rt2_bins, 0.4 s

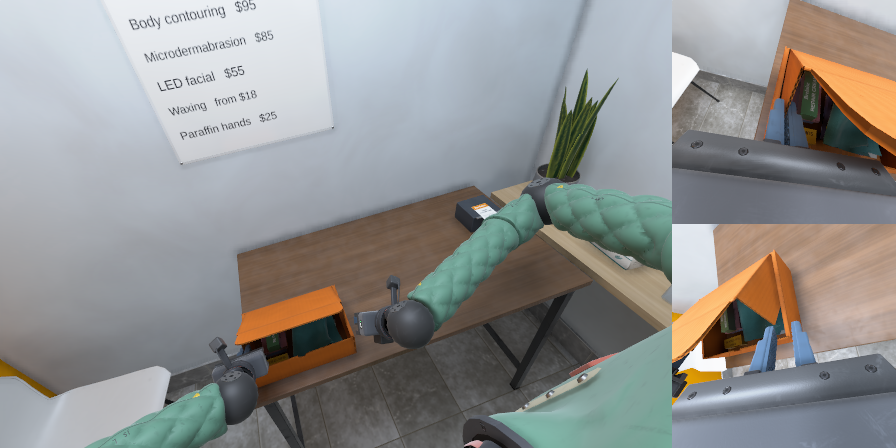R 526 85 163, 67 20 -71, -9 -94 -34, 21. L 598 382 127, 80 -6 -59, -6 -100 3, 3. Base. Camera 100 245 856, 74 -22 -64, -37 -92 -12

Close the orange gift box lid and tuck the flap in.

0 127 120 134 168 151 137 207 128 128 128 128 128 128 245 128 128 128
